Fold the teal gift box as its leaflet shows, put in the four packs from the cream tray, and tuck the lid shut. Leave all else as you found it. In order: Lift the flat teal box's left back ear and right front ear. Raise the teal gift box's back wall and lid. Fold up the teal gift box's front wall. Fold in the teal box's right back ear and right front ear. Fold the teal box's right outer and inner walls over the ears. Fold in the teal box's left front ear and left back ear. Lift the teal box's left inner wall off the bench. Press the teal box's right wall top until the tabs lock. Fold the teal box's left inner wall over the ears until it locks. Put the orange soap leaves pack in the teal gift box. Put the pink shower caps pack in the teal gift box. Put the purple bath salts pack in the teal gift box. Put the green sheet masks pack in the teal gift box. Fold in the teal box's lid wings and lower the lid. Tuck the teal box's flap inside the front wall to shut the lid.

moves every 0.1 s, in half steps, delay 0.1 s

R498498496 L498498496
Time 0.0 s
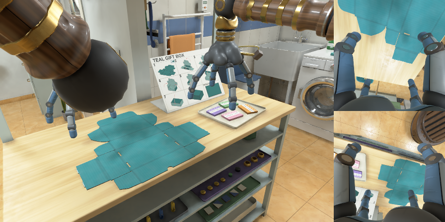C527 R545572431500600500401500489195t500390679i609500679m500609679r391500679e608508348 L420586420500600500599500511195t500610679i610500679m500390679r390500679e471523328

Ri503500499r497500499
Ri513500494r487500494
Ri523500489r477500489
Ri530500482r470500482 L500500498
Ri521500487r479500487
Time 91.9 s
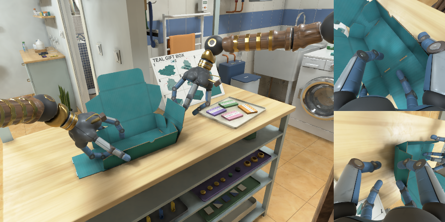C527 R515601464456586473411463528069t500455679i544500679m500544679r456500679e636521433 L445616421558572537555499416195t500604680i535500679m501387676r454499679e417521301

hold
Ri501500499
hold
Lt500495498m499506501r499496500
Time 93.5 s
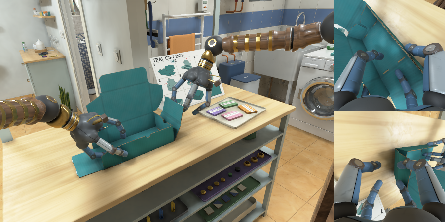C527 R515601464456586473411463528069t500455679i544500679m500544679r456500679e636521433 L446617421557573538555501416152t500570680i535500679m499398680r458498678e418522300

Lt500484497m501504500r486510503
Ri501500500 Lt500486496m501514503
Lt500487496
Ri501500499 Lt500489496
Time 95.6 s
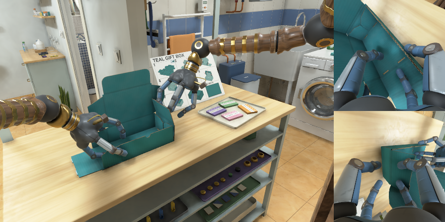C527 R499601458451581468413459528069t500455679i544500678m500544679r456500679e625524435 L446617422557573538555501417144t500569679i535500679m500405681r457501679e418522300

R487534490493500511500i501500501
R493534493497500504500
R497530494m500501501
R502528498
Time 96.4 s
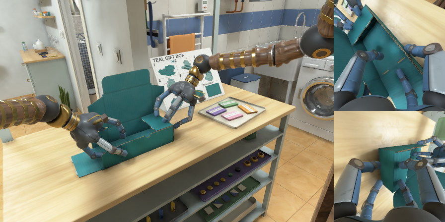C527 R495611456443573462418452531072t500455679i547503679m504547679r456500679e620531429 L446617422557573538555501416144t500569679i535500679m500405681r457501679e418522301

R484494486505500493500i497495500m494496500e494490517
R475490481508500487500i498496500m495498500
R475490479514500480500
R478492483517500476500m498499500
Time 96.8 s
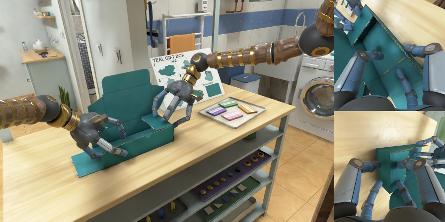C527 R492610454446576464416455530068t500455679i544498679m499543679r456500679e619529432 L446617422557573538555501417144t500569679i535500679m500405681r457501679e418522300

R482498486519500472500i500501500
R487502490520500469500
R489510489520500467500i501502500m500501501
R491520489520500467500m501502501
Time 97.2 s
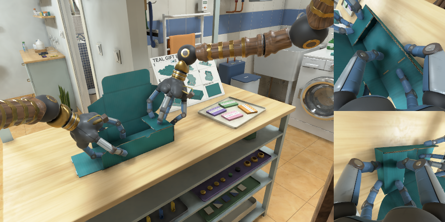C527 R489608452462589476409468525067t500455679i543498679m497542678r455500679e613524439 L446617422557573538555501416144t500569679i535500679m500405681r457501679e418522301

R493530491520500467500m501503502
R493538491520500467500i501502501m502504502e423480526
R496524497519500472500i500501500
R498522496515500476500t500501499
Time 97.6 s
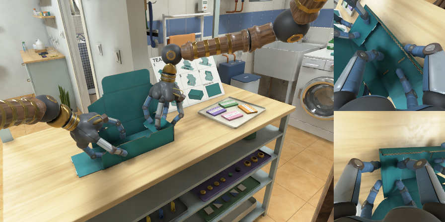C527 R488613451483598489403486521069t500455679i545500679m500544679r456500679e600519446 L446617422557573538555501416145t500569679i535500679m500405681r457501679e418522300

R500526496514500480500
R500526498512500484500
R500516500507500489500
Ri499499500
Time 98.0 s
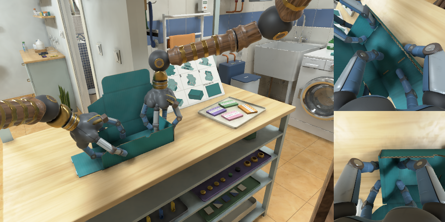C527 R488618451498600499402498521070t500456678i545501679m500546679r456500679e589518447 L446617421557573538555501416145t500569679i535500679m500405681r457501679e418522300

Rm499499500
hold
Rt500502501i500499500r503500500
R504500502t500507501r509500500
R506500501t500512500r512500500
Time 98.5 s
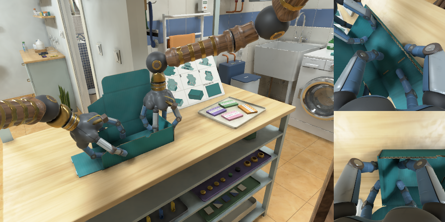C527 R488619451500600500402500521070t500456679i545501679m500546679r456500679e587517447 L446617421557573538555501416145t500569679i535500679m500405681r457501679e418522300

R506500501t500503500r513500500
R504500502t500504498i491499498m500490497r506500497
R504500502t500511494i478500492m500477491r515501491
R506500501t500520490i469500486m500468486r526501484
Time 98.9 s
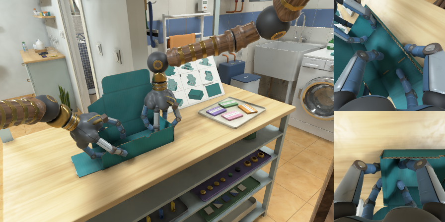C527 R489619452500600500402500521061t500463679i544500679m500544679r466499680e588517447 L446617422557573538555501416145t500569679i535500679m500405681r457501679e418522300

R506498501t500518491i475499488m499475488r526501485
R504498500t500516493i486498494m498486494r523501488
R502498498i494498500m498494500r517501492
R502498498t500510496i495498500r515502493
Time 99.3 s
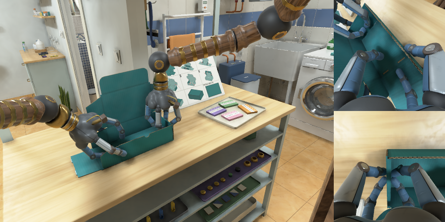C527 R490619453500600500402500521017t500480671i517501668m501517668r482498670e590517447 L445617421557573538555501416145t500569679i535500679m500405681r457501679e418522300

R504498498t500511495i494497498m498494498r516502492
R504498500t500511495i492497497m497492497r516502492
R504498500t500510495i492496497m497491496r515502492
Ri491496496
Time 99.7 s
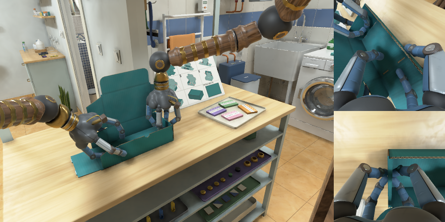C527 R491619453500600500402500521013t500484672i517501670m501517670r486498671e590517447 L445617421557573538555501416144t500569679i535500679m500405681r457501679e418522300

Ri491495495m496491495
Rt500505497i498495499m496498499r508502495
Rt500504498i500494501m495500501r506503497
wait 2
Ri499494499m495498499
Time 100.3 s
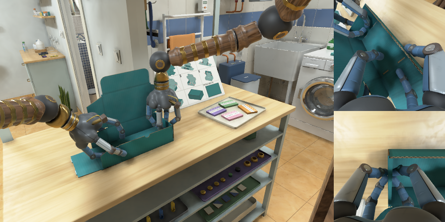C527 R491619453500600500402500521014t500484673i518501672m501517672r486498672e591517447 L445617421557573538555501416144t500569679i535500679m500405681r457501679e418522300

Ri499493499
Rt499505497
Rt499505497
hold
Rr507503495
Ri499492499
Rt499503498i502492501m494501501r503503498
Rt499500500i506492503m494506503r499503501
Rt499498501i508494504m494508504r497503502
R502498500t499497501i507498503m497507503r497503502
Rt499499501i501501501m501501501
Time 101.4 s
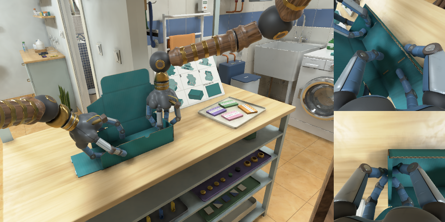C527 R491619453500600500402500521021t500482674i524496675m497523675r484498673e591517447 L445617421557573538555501416144t500569679i535500679m500405681r457501679e418522300

Rt499499501i499502500m502500500r498501501
Rt500498503i498503500m502499500
Rt500497502r498501501
Rm501499500
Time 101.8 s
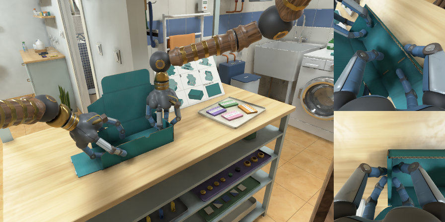C527 R491619453500600500402500521026t500480676i526498676m499526676r481499675e591517447 L445617421557573538555501416145t500569679i535500679m500405681r457501679e417521300

Rt500501500m501498500r500501501
Ri498500499m500497499r501500500
Ri497500499m500497499r502500500
Rt500501500m500497499
Rm500498499r501500500
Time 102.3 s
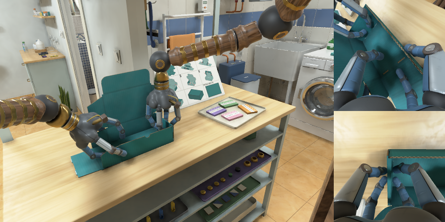C527 R491619453500600500402500521026t500480677i526500676m500525677r481500676e590517447 L445617421557573538555501416145t500569679i535500679m500405681r457501679e417521300

Rt500499500i499500500m500499500r499500500
R504500500
hold
Rt500500501r501500501
Rt500501500i498500499m500498499r501500500
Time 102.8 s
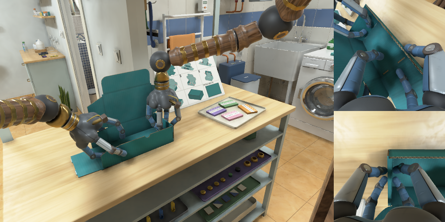C527 R491619453500600500402500521026t500479677i525501677m500525677r481500676e591517447 L445617421557573538555501416145t500569679i535500679m500405681r457501679e417521300

Rt500502499i497500499m500497499r502500499
Rt500502499m500496499r502500499
hold
Rt500499500i499499499m499499499r499500500
Rt500491502i506499501m499506501r491500502
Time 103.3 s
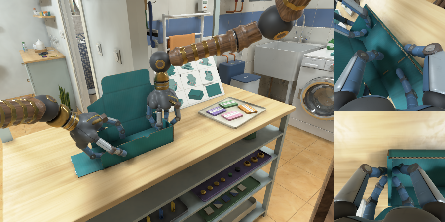C527 R491619453500600500402500521023t500481676i524501676m501523677r482500676e591517447 L445617421557573538555501416145t500569679i535500679m500405681r457501679e417521300

Rt500483503i513499503m499514502r482500503
Rt500482502i515500503m499515502r481500503
Ri513500502m499513502
Ri509499501m500509501
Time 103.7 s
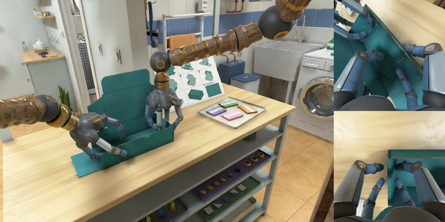C527 R491619453500600500402500521055t500463679i537501679m500537678r464500679e591517447 L445617421557573538555501416144t500569679i535500679m500405681r457501679e417521300

Rt500499500i505499500
Rm499503500
Rm499501500
Ri499499500m499499500
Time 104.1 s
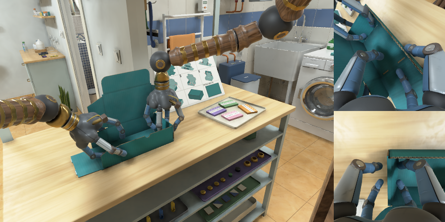C527 R491619453500600500402500521064t500460679i543500679m500544679r460500679e591517447 L445617421557573538555501416144t500569679i535500679m500405681r457501679e417521300

Rm499498500
R502498500i498499500m499497500
R502492500i497499500
R500484498m499497499
R500474496i497499499m500497499
R498464496m500497499e498484514
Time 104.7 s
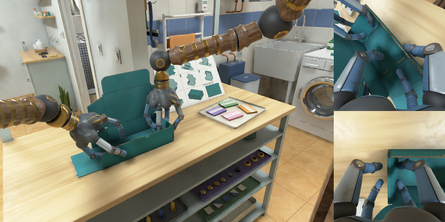C527 R491617453500600500402500521062t500460679i542500679m500542679r460500679e591517447 L445617421557573538555501416144t500569679i535500679m500405681r457501679e417521300

R496456497i498499499
R496452497498500502500i499500500m500499500
R502454500495500509500
R511460507490500515500
